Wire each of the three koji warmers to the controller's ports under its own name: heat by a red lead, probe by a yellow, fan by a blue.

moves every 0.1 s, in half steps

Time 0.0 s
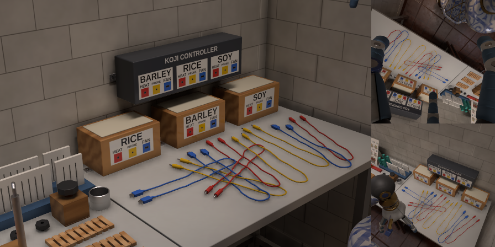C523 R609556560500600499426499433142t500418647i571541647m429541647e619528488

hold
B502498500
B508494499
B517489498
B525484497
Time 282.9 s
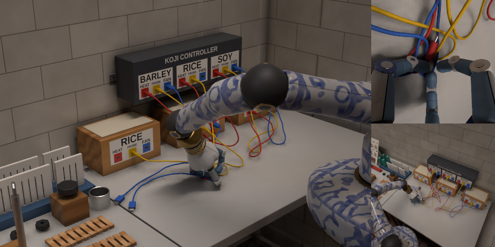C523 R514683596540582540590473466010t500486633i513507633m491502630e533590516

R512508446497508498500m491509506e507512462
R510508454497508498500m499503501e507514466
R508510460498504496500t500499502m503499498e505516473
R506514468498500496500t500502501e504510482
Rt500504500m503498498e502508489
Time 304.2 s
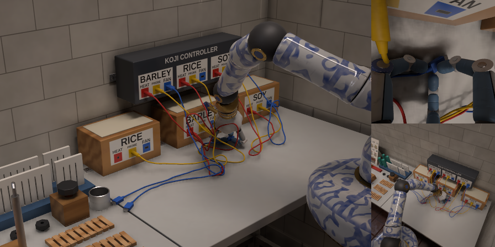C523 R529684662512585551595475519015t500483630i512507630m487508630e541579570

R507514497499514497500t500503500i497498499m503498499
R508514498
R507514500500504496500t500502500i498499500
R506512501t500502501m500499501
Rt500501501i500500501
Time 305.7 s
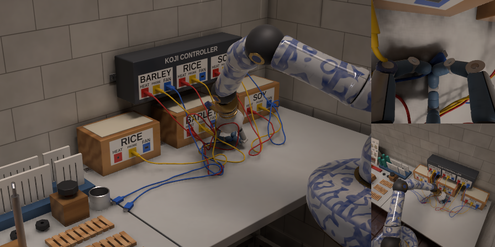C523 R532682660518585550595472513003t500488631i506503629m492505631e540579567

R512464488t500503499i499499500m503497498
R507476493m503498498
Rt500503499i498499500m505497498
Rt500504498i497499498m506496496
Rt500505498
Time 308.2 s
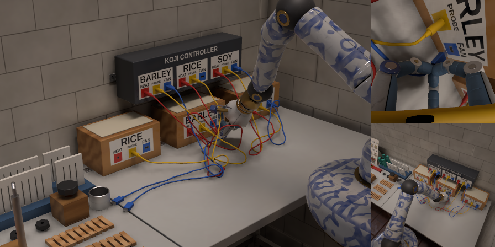C523 R524675663463573557539457581001t500491633i505503630m492506633e559563582

Ri493496495m510493492
R498500503503502499500t500508495
R496496507507504497500
R492496509508504495500
R492498509
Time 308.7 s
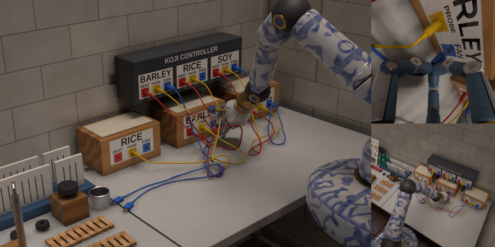C523 R523674664466572560540453579000t500491633i505503631m492506633e556564579

R493498512
R494498510
R494500506
R494500506t500509494i492495494m512492491
Rt500510493i490494492m513492489
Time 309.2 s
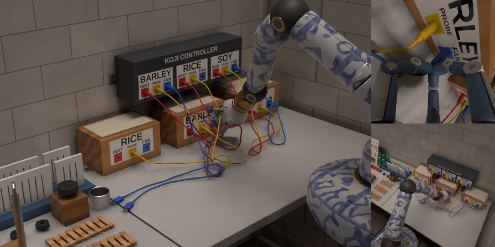C523 R522674666466572561540453579000t500491633i505503631m492505633e556565580

Rt500511492i489494491m514491488
hold
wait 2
R495500504504500505500
R491502506511500509500
R489502510511500509500
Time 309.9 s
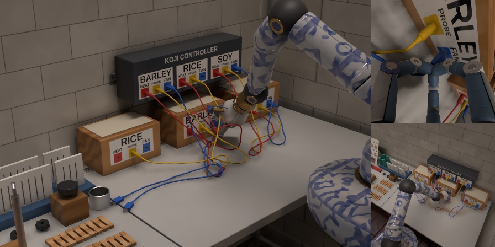C523 R522674666464569563541451577000t500491633i505503631m492505633e554567578

R488500512509500505500
R489498514
R486498515
R485498517
R486500515
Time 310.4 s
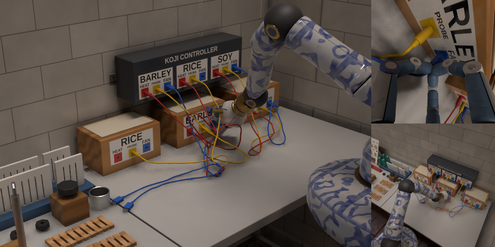C523 R521674667463566565542450575001t500490633i504502630m491505633e552569578

R484500518
R481500519
R479500522
R475500525
R496502502500500500500
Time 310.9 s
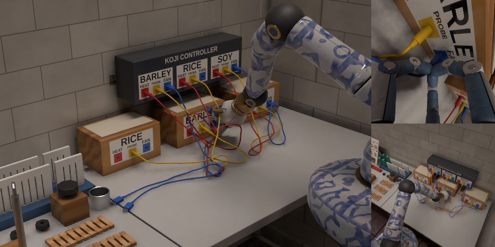C523 R521674668464567565542450575001t500489632i504502629m491504632e552569579

R497502501501500503500
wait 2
R495500504500500500500
hold
R494500501
R498500499
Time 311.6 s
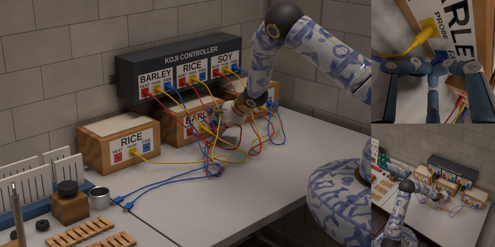C523 R521674667463567565542450575001t500490633i504503630m491505633e552568578

R499500497
R501500498502500501500
R501500498t500510493i491494493m514492489
Rt500508494i493496495m511493491
hold
Rt500507495i494496496m511493492
Rt500503497i498499498m506496495
R501500498t500498499i505502501m499500498
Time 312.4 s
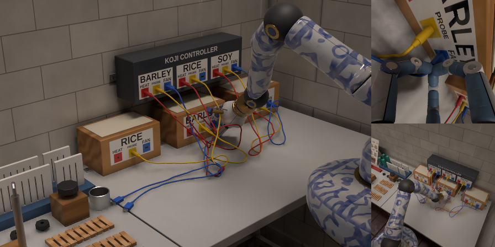C523 R521674667463566565542449575001t500491633i505503631m491505634e552568578

Rt500495500i508504502m496502499
Rt500494500m495502499
Rt500495500
Rt500496499m498501500
Rt500498500
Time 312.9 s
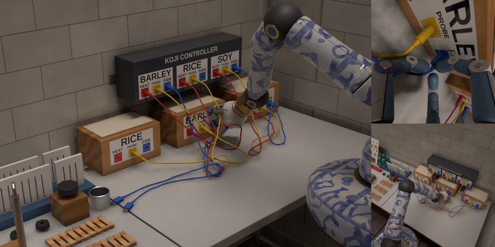C523 R521674667463566565542449575014t500484632i512507633m487507632e552568577

hold
hold
R501500498
hold
Rt500501500
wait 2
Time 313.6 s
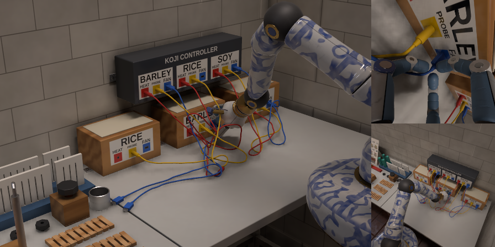C523 R521674667463566565542449575014t500485632i512507633m487507632e552568577

hold
R510480487t500497500i503502499m497502500
R524456473500498500500t500496500
R539430456498496499500i503502500m498501500
R545412446498492499500t500499500
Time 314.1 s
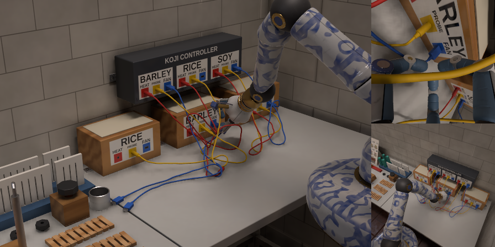C523 R524668663462566565542449576019t500482632i515509632m485509632e556559574

R535408432495490497500
R513420421491488492500
R478446411488486485500
R444476404484484481500
R422498405481484477500
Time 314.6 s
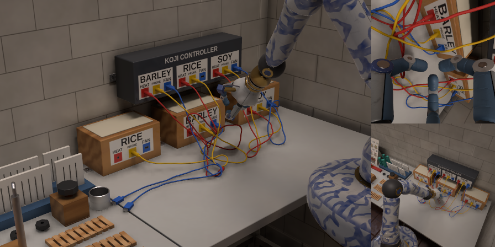C523 R524650640461574554528453584020t500482632i516509633m485509632e572540560

R414506407481484477500
R413508409483484478500
R413510409483484478500e488510509
R416512411485476482500
R418510412488466488500
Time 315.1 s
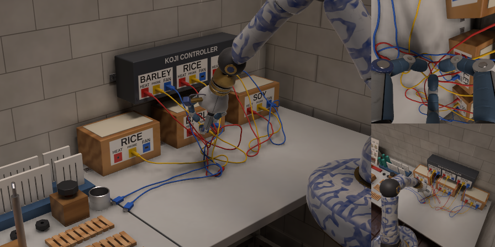C523 R502652615470588537505463593020t500482632i516509633m485509632e570541559

R419512410490456496500
R422512414492448505500
R428512418492442509500
R432510423493440512500
R433510426493438512500
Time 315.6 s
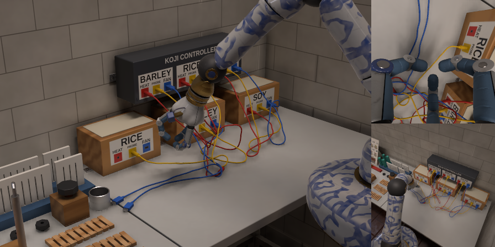C523 R482656592457589514462468587020t500482632i516509633m485509632e568546568

R434510428491438511500
R435510429488440512500
R434510428488440512500
R434518431488438509500
R440532437489440507500e465620572
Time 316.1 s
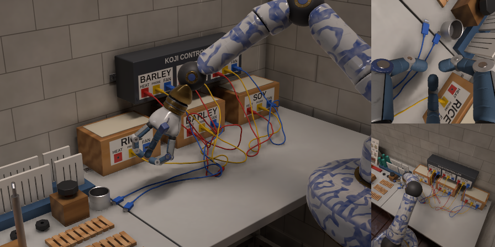C523 R464658571452585480423470557020t500482632i516509633m485509632e565564588

R452564449491444504500e455634554
R466590460493452500500
R481588474497466498500
R494566487499480497500
R500534496500490500500
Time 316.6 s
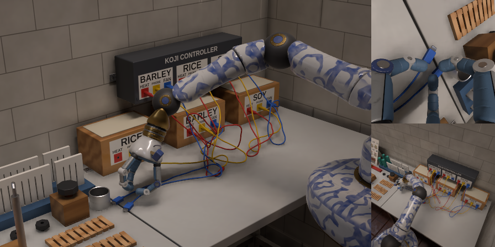C523 R456675561463584459408473527020t500482632i516509633m485509632e554592595

hold
hold
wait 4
R500498500
hold
hold
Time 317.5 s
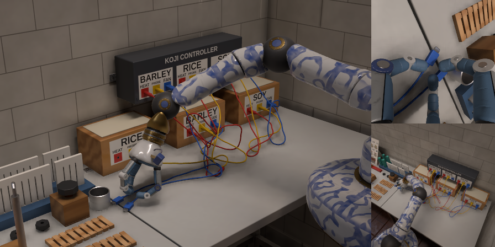C523 R457678561464583458407473525020t500482632i516509633m485509632e553593595

hold
R496500495501514498500t500495500i505503500m495503500
R490502489501530498500t500490500i509505500m491505500
R488502485501536498500t500491500
R488504488501536498500
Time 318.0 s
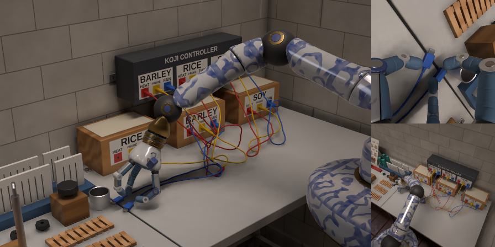C523 R454679559458584467414474543038t500473633i523513633m477513632e552588592

R488504488503536499500i502501500
R490504486503534499500
R490508489500526500500
R493514493500518500500
R497516498500510500500
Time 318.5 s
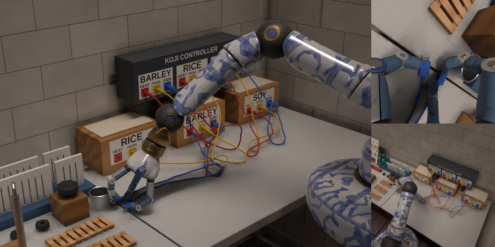C523 R452681557452585478426474562040t500472632i524514633m476514632e547580581

R501512498502500501500t500503500i498499500m502499500
R508508503500484500500t500503499i498499499m502499499
R511506505501470498500t500505499i495497498m505497498
R513506506501464498500t500504500i496498500m503498500
R514504504500462500500i497498501m503498501
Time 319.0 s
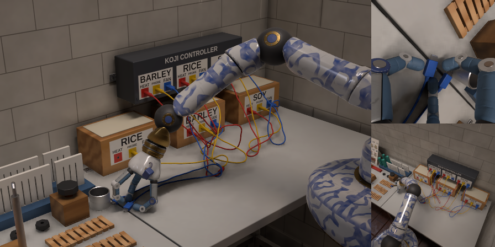C523 R454683557457585470415474546030t500477632i520512632m480512632e549586587

R513504506500462500500t500502501i497498501m503499501
R510506506500462500500t500505501i496498501m504498501
R510508506500464500500t500503500i496497500m504498500
R510508506500462500500t500505500i496497500m506496500e502550515
R507510507500462500500i495497500m504497500
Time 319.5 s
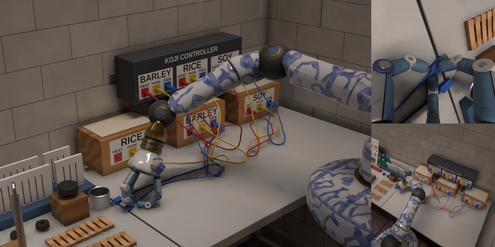C523 R457684558470585457404474514018t500484631i515508633m485509633e551598593

R504510505500464500500t500502501i495498500m504497500
R503510502500478500500t500502501i495498500m504497500
R502508501499492502500t500503501i495497499m504498500
Rt500503501i498498500m504497500
Rt500504501i500499500m499500500
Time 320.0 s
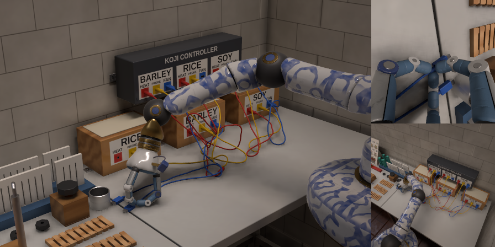C523 R458684559476585453404473501008t500488632i511506633m490507633e549603593

Rt500504501
Rt500504500
Rt500505500
Rt500501499i498499499m502498499
Rt500503497i495497497m505496497
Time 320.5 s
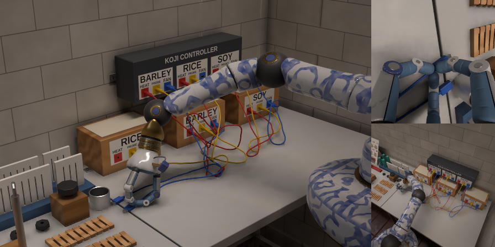C523 R458684559476585453404473501006t500493633i511506632m490507632e550603593

Ri494497497
Rm505496497
Rt500504497i495497498m506496496
hold
hold
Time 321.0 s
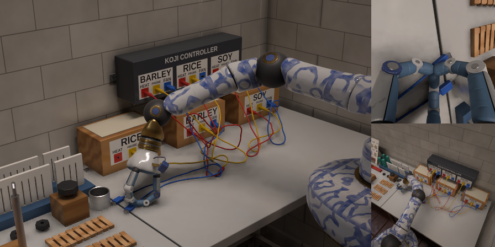C523 R458684559476585453404473501002t500493632i507504630m491507632e549603593

R498502496t500505496i495497497m507494495
R498498496499500497500t500506496m508494494
R498494496t500507495i494496496m509493493
R500488500
R502480504t500506496i496497498m507494495
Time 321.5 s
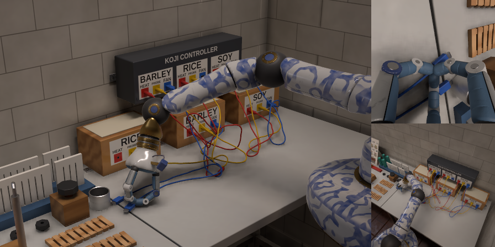C523 R458683559477585453403474501002t500493632i507504630m491507632e549603593

R503474507
R502466508
R504464509
R504476505
hold
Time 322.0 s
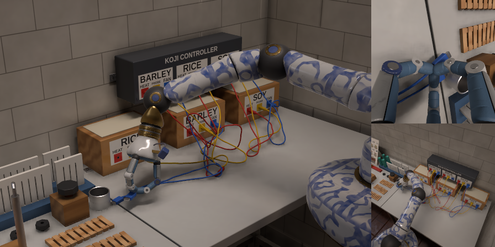C523 R459676560477585453403474501002t500493633i507504630m491507633e551598594

R498498499
hold
R500496500t500507495i494497496m508493493
R502484504499512502500t500508495i494496496m509493493
R503466507499526502500
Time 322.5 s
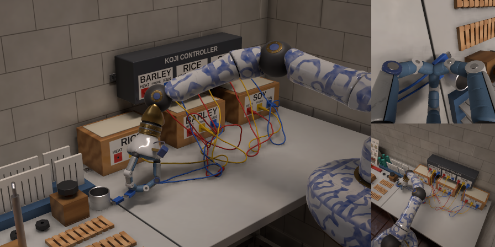C523 R458674561475585453404474504002t500493633i507504630m491507633e552596594

R504444512499540502500
R505430515499550502500t500508494i493496495m510493492
R509424520499556502500t500509494m510492492
R514428523499558502500t500510493i491495493m512491490
R518436528498558503500t500511492i490494492m513491489e542404470
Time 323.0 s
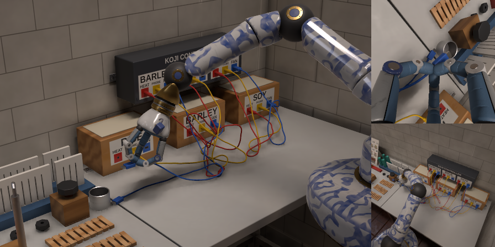C523 R460657566456584469416473546001t500493633i506504631m491507633e562572593

R521446534498558503500m514490488
R526454542499558502500
R530458547499558502500i489493492
R533462549499558502500
R535466550500558500500
